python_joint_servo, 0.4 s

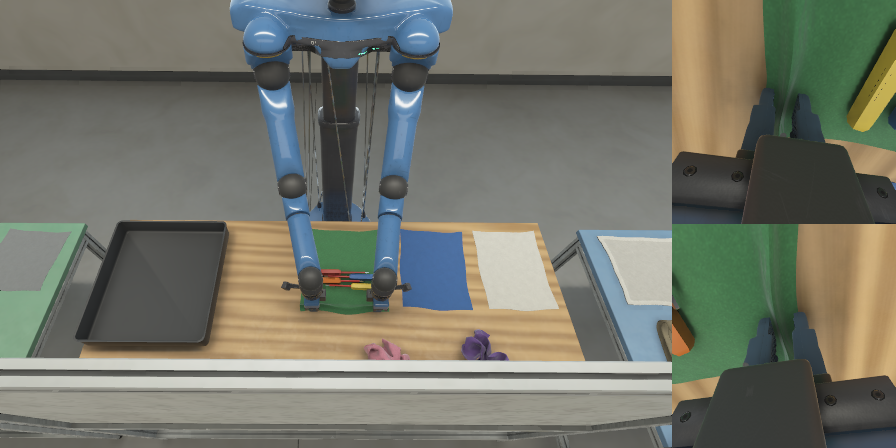R joints -13 38 46 0 -84 -77, 630 -90 14, 1 0 -100, 100 -1 1, 20. L joints -8 36 50 0 -85 -82, 631 138 14, 0 0 -100, -100 1 0, 20. Torso joints 756. Base. Camera 1092 -19 1278, -54 1 -84, 0 100 1
right.servo_j([-0.225, 0.659, 0.808, -0.002, -1.459, -1.339])
right.gripper.move(0.020)
left.servo_j([-0.138, 0.627, 0.865, 0.002, -1.488, -1.438])
left.gripper.move(0.020)
torso.move(0.756)
base.move(0.000, 0.000, 0.000)

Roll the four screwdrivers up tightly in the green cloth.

right.servo_j([-0.226, 0.648, 0.815, 0.000, -1.466, -1.339])
right.gripper.move(0.010)
left.servo_j([-0.141, 0.608, 0.890, -0.005, -1.498, -1.436])
left.gripper.move(0.010)
